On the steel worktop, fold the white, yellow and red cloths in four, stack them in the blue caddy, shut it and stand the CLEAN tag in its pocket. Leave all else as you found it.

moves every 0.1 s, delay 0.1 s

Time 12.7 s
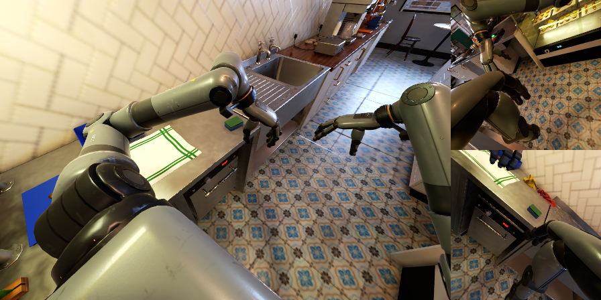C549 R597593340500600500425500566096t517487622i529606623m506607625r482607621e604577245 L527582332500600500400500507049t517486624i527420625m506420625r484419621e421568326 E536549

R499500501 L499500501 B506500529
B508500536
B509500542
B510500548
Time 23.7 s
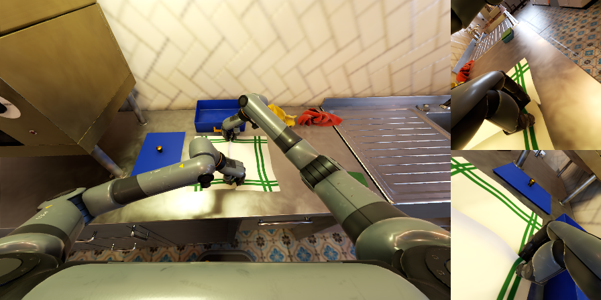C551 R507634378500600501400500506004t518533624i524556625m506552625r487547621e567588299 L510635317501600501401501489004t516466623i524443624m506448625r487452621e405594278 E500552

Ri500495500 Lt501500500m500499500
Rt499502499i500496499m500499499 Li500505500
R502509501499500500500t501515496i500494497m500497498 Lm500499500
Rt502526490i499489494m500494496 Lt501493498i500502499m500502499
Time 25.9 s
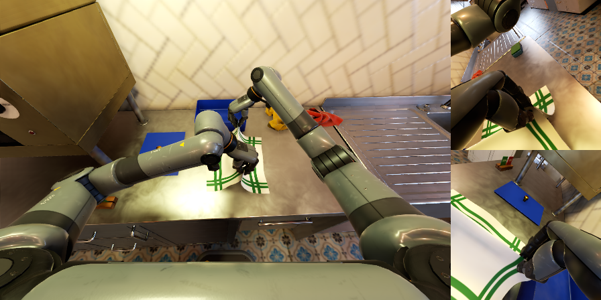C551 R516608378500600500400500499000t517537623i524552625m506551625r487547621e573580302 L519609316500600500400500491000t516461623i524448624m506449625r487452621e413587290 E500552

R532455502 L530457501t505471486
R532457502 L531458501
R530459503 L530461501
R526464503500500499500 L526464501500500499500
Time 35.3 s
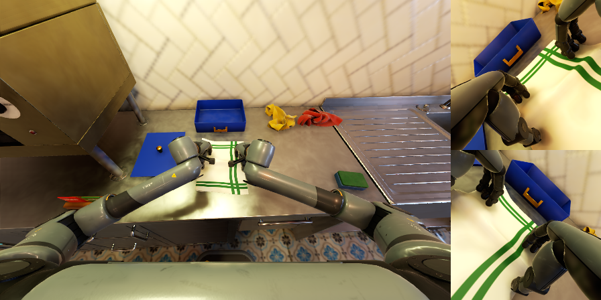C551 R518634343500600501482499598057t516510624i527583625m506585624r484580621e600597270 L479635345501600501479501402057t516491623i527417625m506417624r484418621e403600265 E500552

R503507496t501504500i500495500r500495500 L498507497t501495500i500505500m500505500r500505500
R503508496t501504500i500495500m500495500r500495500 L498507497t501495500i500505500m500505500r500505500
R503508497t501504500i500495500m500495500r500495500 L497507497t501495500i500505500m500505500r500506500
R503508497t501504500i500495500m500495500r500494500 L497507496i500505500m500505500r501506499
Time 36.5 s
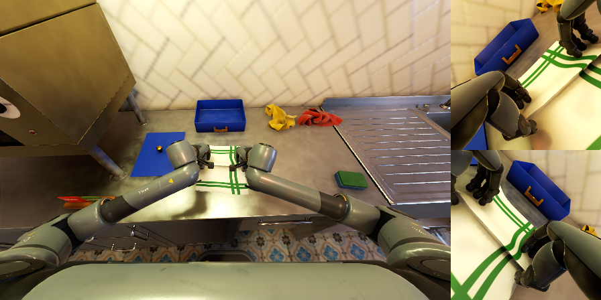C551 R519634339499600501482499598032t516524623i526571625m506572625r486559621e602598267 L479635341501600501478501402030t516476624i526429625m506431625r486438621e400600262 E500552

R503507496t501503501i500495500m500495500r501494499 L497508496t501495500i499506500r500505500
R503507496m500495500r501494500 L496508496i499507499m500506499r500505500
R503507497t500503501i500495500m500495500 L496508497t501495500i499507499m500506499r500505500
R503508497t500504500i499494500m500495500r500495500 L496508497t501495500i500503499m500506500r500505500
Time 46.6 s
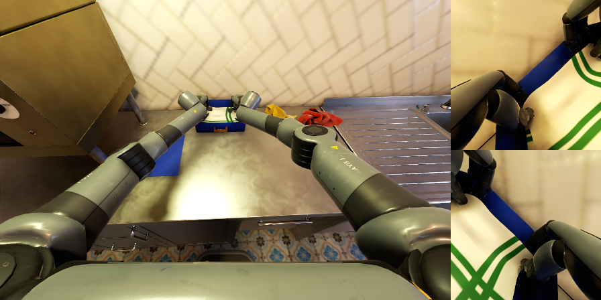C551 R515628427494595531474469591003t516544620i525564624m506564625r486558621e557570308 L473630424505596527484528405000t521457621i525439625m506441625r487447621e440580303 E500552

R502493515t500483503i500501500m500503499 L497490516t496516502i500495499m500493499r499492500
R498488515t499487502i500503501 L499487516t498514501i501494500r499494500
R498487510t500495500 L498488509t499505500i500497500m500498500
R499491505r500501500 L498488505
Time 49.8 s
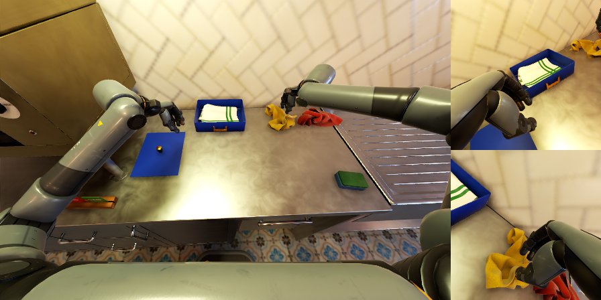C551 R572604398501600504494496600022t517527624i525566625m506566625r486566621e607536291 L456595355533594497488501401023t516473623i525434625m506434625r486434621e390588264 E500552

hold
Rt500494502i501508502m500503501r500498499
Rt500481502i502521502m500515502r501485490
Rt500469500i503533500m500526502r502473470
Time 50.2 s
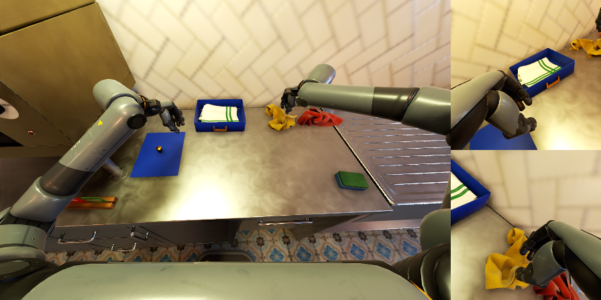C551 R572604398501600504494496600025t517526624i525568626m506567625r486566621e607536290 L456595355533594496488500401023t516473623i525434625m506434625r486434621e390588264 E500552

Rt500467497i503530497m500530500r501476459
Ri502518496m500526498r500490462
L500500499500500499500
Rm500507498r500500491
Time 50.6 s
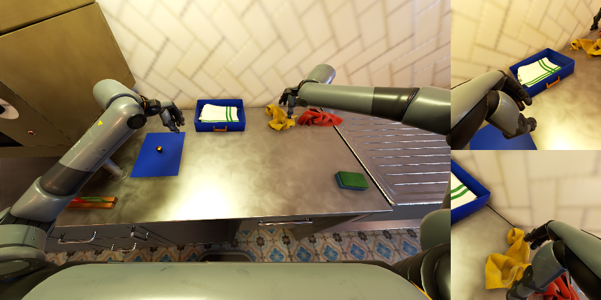C551 R572604398501600504494496600093t517491623i529603625m506600626r487538578e607536290 L456595355533594496488500401023t516473623i525434625m506434625r486434621e390588264 E500552

Rr500501495
hold
hold
hold
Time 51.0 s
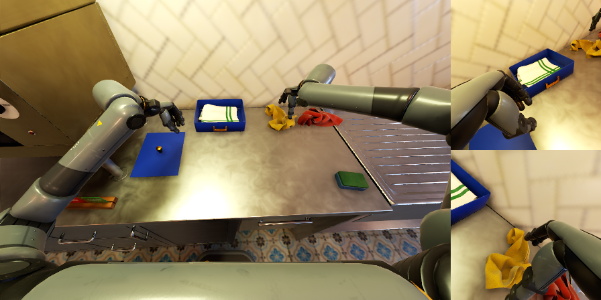C551 R572604398501600504494496600096t516488622i529604624m506607624r487540567e607536290 L456595355534594496488500401023t516473623i525434625m506434625r486434621e390588263 E500552

R499500499500501500500t500503501i500499500m500499500
R498504498500505500500t500512502i499495501m500493500e499498500
R496508497500510500500t500517501i499490500m500488500
R495509496499512500500i499491499m500488500
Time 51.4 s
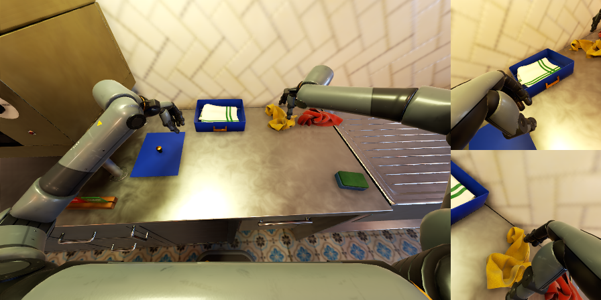C551 R572605398501600504500496600088t517495624i528598626m506602624r487540567e607536291 L456595355534594496488500401023t516473623i525434625m506434625r486434621e390588263 E500552

R495509495499513501500t500510499m500488500
R495509496499513501500t500511500i499494499m500488500
R496510496499513500500t500514500i499490500m500488500
R495509496499512500500t500514500i499488500m500488500
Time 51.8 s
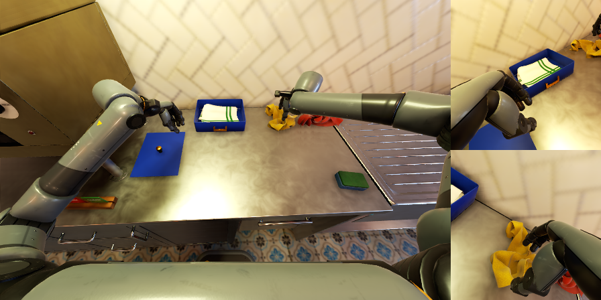C551 R570609396500600502520498598060t517511623i527588625m506586624r487540567e606538292 L456595355534594496488500401023t516473623i525434625m506434625r486434621e390588263 E500552

R495509495499512500500t500511500i499488500m500488500
R495509496500512500500i499488500m500488500 L500500500
R495510496500512500500t500501500i500495500m500495500
R495509496499513500500t500501500i500495500m500496500
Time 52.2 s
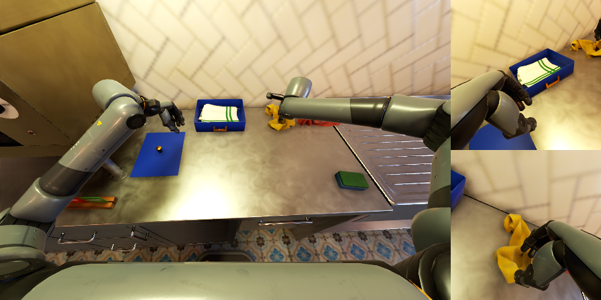C551 R567613394500600501537499593032t517523623i526572625m506571625r487540567e604540294 L456595355534594496488500401023t516473623i525434625m506434625r486434621e390588263 E500552

R496508496499512500500t500501500i500498500e492502507
R497505497499507500500t501510498i500494499m500494498r500500498e495500504
R499501499500502500500t500501500i500499500m500499500r500500499e498498501
Rt501507499i500495499m500496499r500500499e500500500
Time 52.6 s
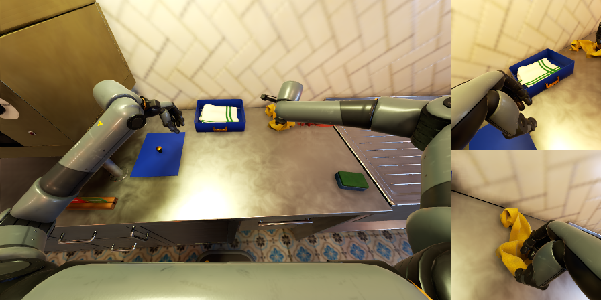C551 R566616393500600500550500587023t517528623i525568624m506567624r487540566e601541297 L456595355534594496488500401023t516473623i525434625m506434625r486434621e391587263 E500552

Rt500496501i500501500m500502501r500500501
R500500500
hold
hold
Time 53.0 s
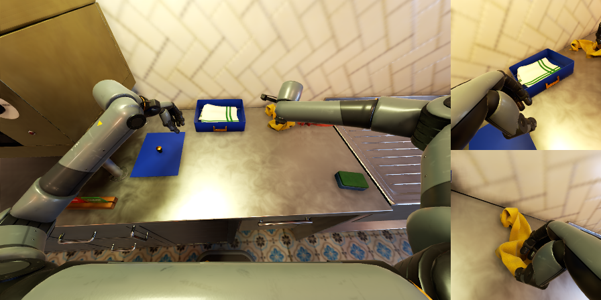C551 R566616393500600500550500587026t517526623i525568624m506568624r487540566e601541297 L456595355534594496488500401023t516473623i525434625m506434625r486434621e390588263 E500552

R502511501t500498500i500502500m500502500
R504521501
R504523501
R502520501
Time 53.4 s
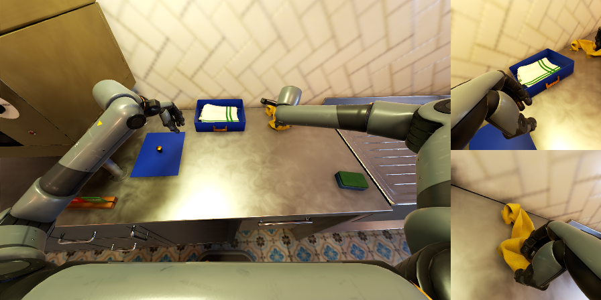C551 R567622393500600500550500587030t517524623i526570624m506570624r487540567e600544297 L456595355534594496488500401023t516473623i525434625m506434625r486434621e391588263 E500552

R501518500
R501517499
R500516500e496507503
R500516500e495506504
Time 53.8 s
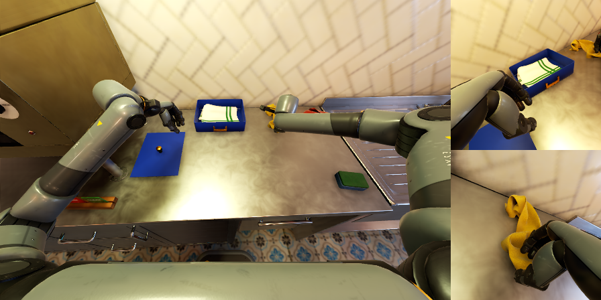C551 R568630393500600500550500587030t517524623i526570624m506570624r487540567e599548298 L456595355534594496488500401023t516473623i525434625m506434625r486434621e391588263 E500552

R500509500
hold
hold
Rt500503500i500499500m500498500
R500501500t500505500i500496500m500496500
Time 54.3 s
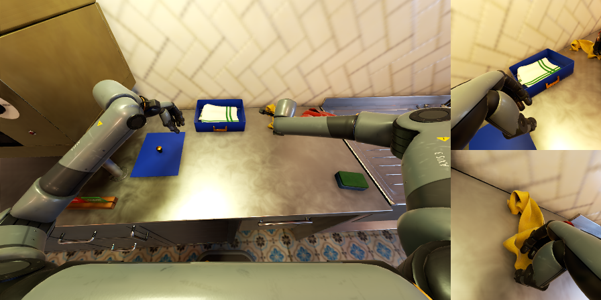C551 R568633393500600500550500587030t517524623i526570624m506570624r487540567e598550299 L456595355534594496488500401023t516473623i525434625m506434625r486434621e391588263 E500552

hold
Rt500504500i500497500m500496500
Rt500503500i500497500m500497501
Rt500503500i500497500m500497501
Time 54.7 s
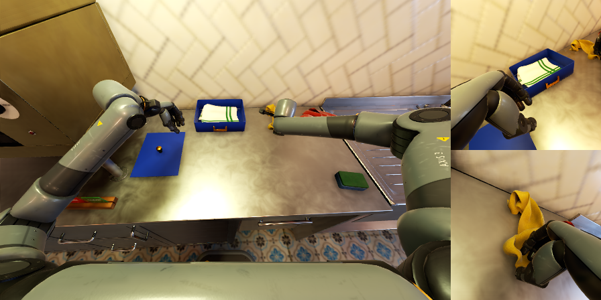C551 R568633393500600500550500587020t517529623i525566624m506565624r487540567e598550299 L456595355534594496488500401023t516473623i525434625m506434625r486434621e391588263 E500552

Rt500504500i500496500m500496500
Rt500504500i500496500m500496500
Rt500504500i500496500m500496500
Rt500504500i500496500m500496500
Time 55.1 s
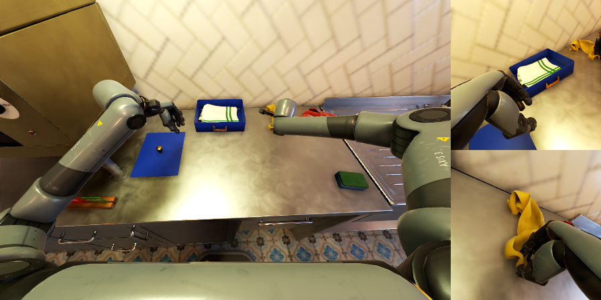C551 R568633393500600500550500587011t517533624i525561624m506560624r487540567e598550299 L456595355534594496488500401023t516473623i525434625m506434625r486434621e391588263 E500552

Rt500504500i500496500m500496500
Rt500505500i500496500m500496500
Rt500505500i500495500m500496501
Rt500506499i500495500m500496500
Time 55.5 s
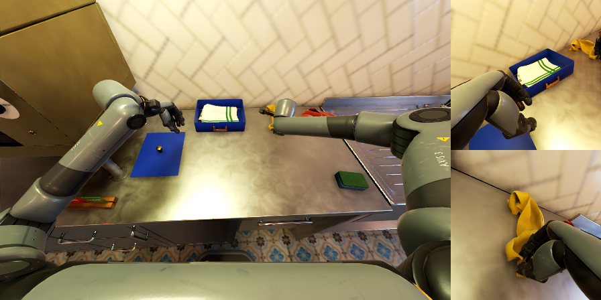C551 R568633393500600500550500587005t517535624i524558625m506556624r487540567e598550299 L456595355534594496488500401023t516473623i525434625m506434625r486434621e391588263 E500552

Rt500506499i499494500m500495500
Rt500503499i499493499m500494499
Ri500495499m500495500
Rt500504499
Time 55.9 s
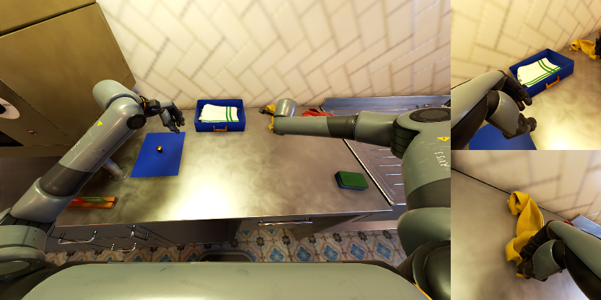C551 R568633394500600500550500587002t517535625i524555626m506551624r487540567e598550299 L456595355534594496488500401023t516473623i525434625m506434625r486434621e391588264 E500552

Rt502517495i499491497m500496498r500500499
Rt503528489i499485494m500491494r500500497
Rt505536484i498480492m500487492
Rm500488492r500500497
Rr500500497
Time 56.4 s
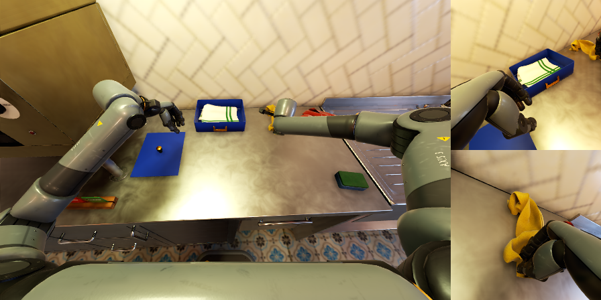C551 R568633394500600501550499587000t516537624i524554626m506549624r487540564e598550299 L456595355534594496488500401023t516473623i525434625m506434625r486434621e391588264 E500552

Rt505530485i498480491m500490494r500500497
Rr500500497
Rr500500497
hold
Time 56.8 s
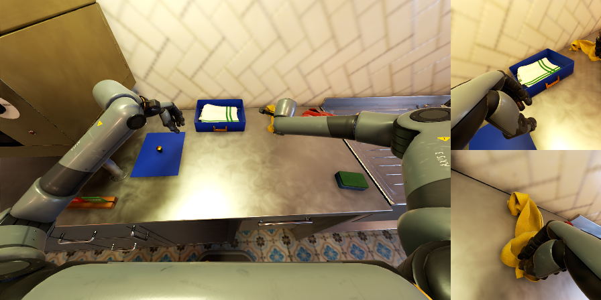C551 R568633394500600500550500587000t516542623i524555626m506546622r487540561e598550299 L456595355534594496488500401023t516473623i525434625m506434625r486434621e391588264 E500552

Rr500501498
Lt500504501i501494501m500498500
Rr500501499 Lt500516502i501484502m500487502r501511493
Rr500501499 Lt500527501i503470501m500475502r502525474
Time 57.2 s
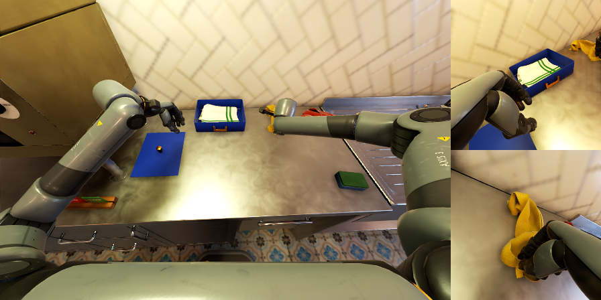C551 R568633394500600500550500587000t517542623i524555626m506546622r487541558e598550299 L456595355534594496488500401027t516475624i526431625m506433625r486434621e391588264 E500552

Rr500501499 Lt501531499i503470499m500469501r501524459
Rr500501499 Lt501525497m500474499r500512460
Li501489497m500483497r500501476
Lt500506498m500492498r500500490
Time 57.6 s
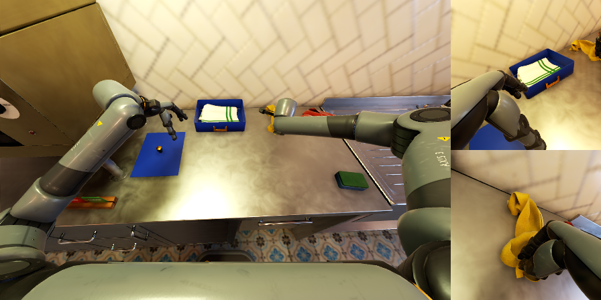C551 R568633394500600500550500587000t517542623i524555626m506546622r486542557e598550299 L456595355534594496488500401094t517509623i529398625m506398626r487460575e391588264 E500552

Lr500500494
hold
hold
hold
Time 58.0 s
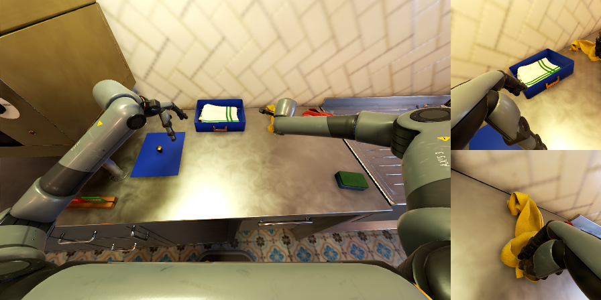C551 R568633394500600500550500587000t517542623i524555626m506546622r486543556e598550299 L456595355534594496488500401096t517513622i529396624m506393625r487460567e391588264 E500552

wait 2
R501501499 Lt500489502i500504501m500504500
R501498499 Lt500484502i499509501m500510500
R500493500 Lt500484501i499510500m500512500
R500487501 Lt500488500i499508499m500512500
R501480500 Lt500489500i499508499m500512500
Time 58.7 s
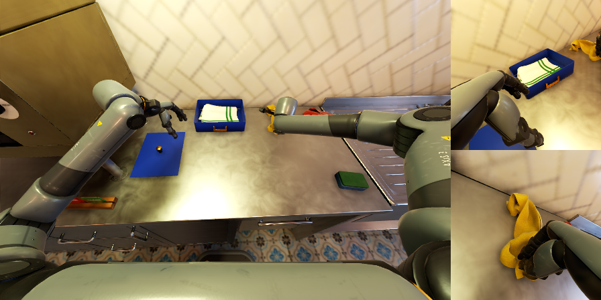C551 R567631393500600500550500587000t516542623i524555626m506546622r486543556e599549298 L456595355534594496488500401074t517496624i528407625m506404625r487460567e390588263 E500552

R501474500 Lt500491500i499510500m500512500
R499469500 Lt500492500i499511500m500512500
R499465500e504481496 Li500500499m500501500
R497460498499498500500e504477495 L500500499500500499500t500485498i500503500m500503499r500500498
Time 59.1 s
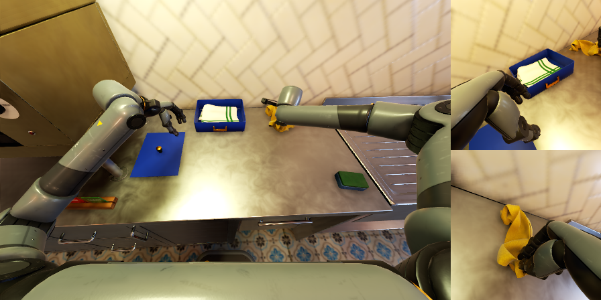C551 R567617393500600500550500587000t517542623i524555626m506546622r486543556e601542297 L456595355534594496488500401050t517485624i527418625m506419625r487460567e390588263 E500552

R496456497499497500500 L499500499500500498500t499499500i500504500m500504500r500500499
R494453495499495500500 L499500498500499498500t500494499i499507500m500507499r500500499
R491453493499494500500 L499500498500499497500t500506501i500503500m500503500r500500501
R489453491499493500500 L499500498500499496500
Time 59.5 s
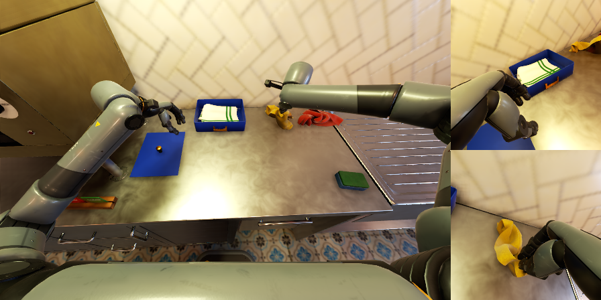C551 R565599391500600499545501590000t517542623i524555626m506546622r486543556e603535294 L456595354537593496489500401039t517479623i526423625m506423624r487460566e390588262 E500552

R488453490499491500500e504479491 L498500498499499495500
R486453489498489500500e503478490 L498500497499499495500
R484453487498488501500 L497500496500499494500
R482453486498488501500 L497501496499498493500m500499500
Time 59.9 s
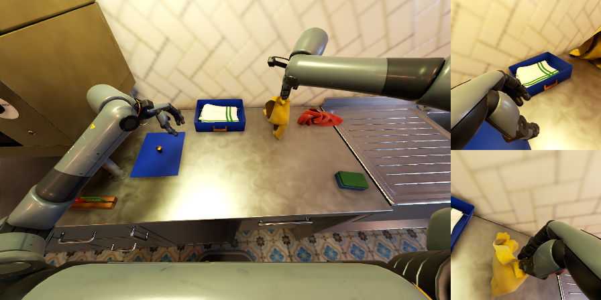C551 R558576386500600498529502596000t517543623i524555626m506546622r486543556e606524288 L455595353545589496490501400044t517483624i526422625m506423624r487460567e390591258 E500552

R482453485498487500500 L498500496499498493500
R481454485498487500500 L498500496500498493500
R481454485498487501500e497483495 L498501496500498493500
R480455484498488501500e495483496 L498501496499498493500
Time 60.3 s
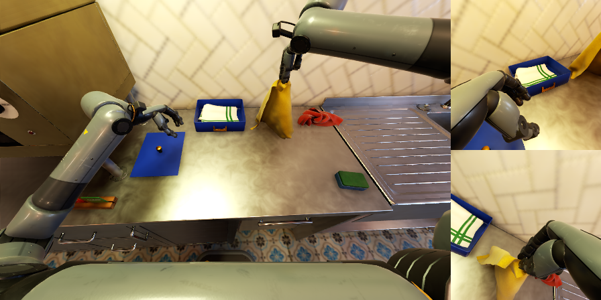C551 R551558380500600496512504599000t517543623i524555626m506546622r486543556e606520286 L455595351553585497493501400045t517483624i526422625m506422624r487460567e391593255 E500552

R479457483498489500500e493484498 L498501496499498493500
R477461481497490500500 L498501496500498492500
R474463480496491500500 L498501496500498492500
R473467479495493500500 L498501496499497493500
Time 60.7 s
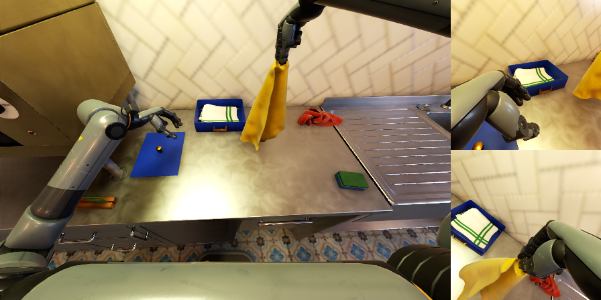C551 R542540371501600492495508600000t517543623i524555626m506546622r486543556e603513285 L454595350563578498497501400045t517483624i526422625m506422624r487460567e392596250 E500552

R472471478495494500500 L499500496499497493500
R473476479496496500500 L499500496500497493500
R475480480496497500500 L499501496500497493500
R477484481496498500500 L500501497500498494500
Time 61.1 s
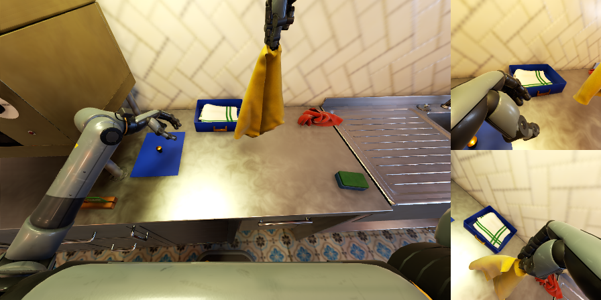C551 R528527360502599485487515598000t517543623i524555626m506546622r486543556e596506287 L454595348572570501502500400045t517483624i526422625m506422624r487460567e394600244 E500552

R480488484496499499500 L500500498500498495500
R484492487496500499500e489491502 L500500498500498496500
R487494490497500500500e491492501 L500501498500499497500
R491496493 L500500499500499498500
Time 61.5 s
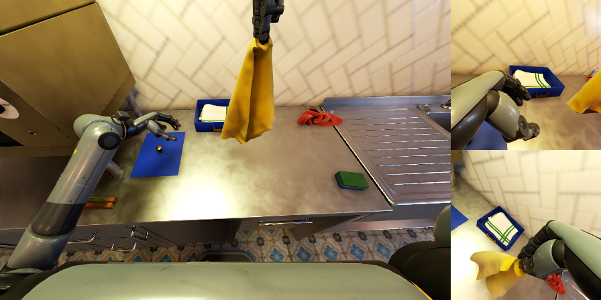C551 R522523355503598480486520597000t517543623i524555626m506546622r486543556e593504288 L454595347576565503504500400045t517483624i526422625m506422624r487460567e396602242 E500552

R495498496499500500500 L501500499
R498499498
L500500500
hold
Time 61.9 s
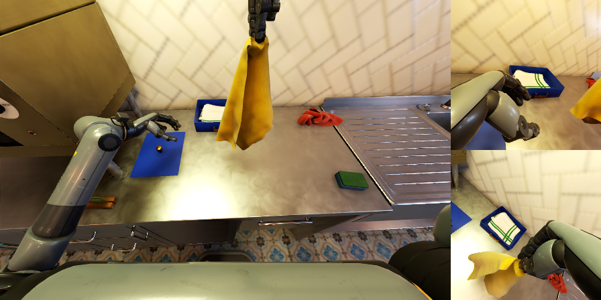C551 R519523353503598479486521597000t517543623i524555626m506546622r486543556e591502289 L454595347576564504505500400045t517483624i526422625m506422624r487460567e396602241 E500552

hold
hold
hold
hold
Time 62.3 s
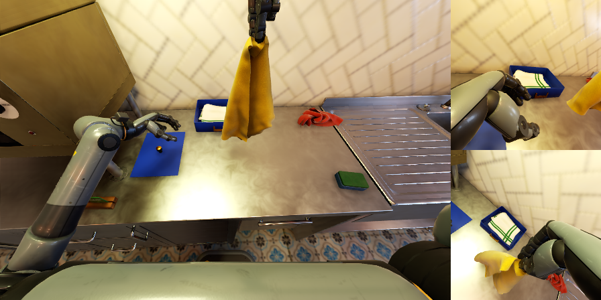C551 R519523353503598479486521597000t517543623i524555626m506546622r486543556e591502289 L454595347576564504505500400045t517483624i526422625m506422624r487460567e396602241 E500552

hold
hold
hold
hold
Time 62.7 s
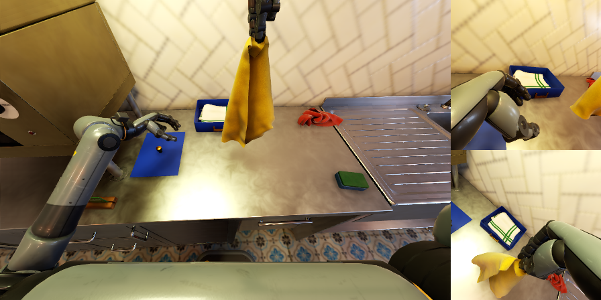C551 R519523353503598479486521597000t517543623i524555626m506546622r486543556e591502289 L454595347576565504505500400045t517483624i526422625m506422624r487460567e396602241 E500552

hold
hold
hold
hold
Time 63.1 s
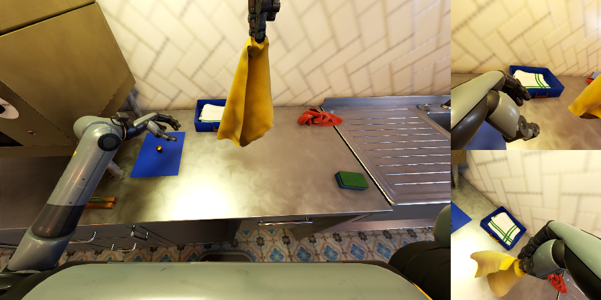C551 R519523353503598479486521597000t517543623i524555626m506546622r486543556e591502289 L454595347576565504505500400045t517483624i526422625m506422624r487460567e396602241 E500552

hold
hold
hold
hold
